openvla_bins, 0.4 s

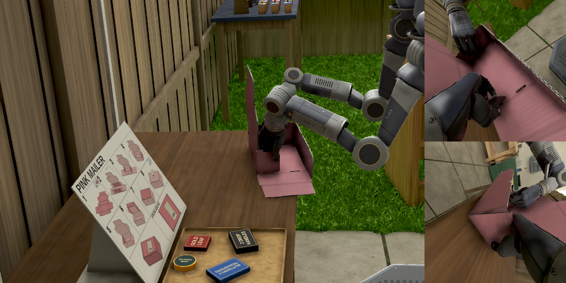R 193 -9 2200, -53 82 23, 4 29 -96, 5, tips 10 41 123, 21 61 124, 4 61 124, -13 62 121, -27 64 109. L 194 65 1985, -5 98 18, -1 18 -98, 0, tips 17 -36 107, 19 -51 106, 6 -46 63, -10 -43 56, -22 -42 51. Base. Camera 1595, -7 -93 -36

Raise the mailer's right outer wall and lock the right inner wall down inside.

126 114 123 128 128 128 0 131 146 115 128 118 123 128 123 125 129 125 127 128 128 128 128 128 129 128 128 128 0 128 128 128 128 128 128 128 128 128 128 128 128 128 128 128 128 128 128
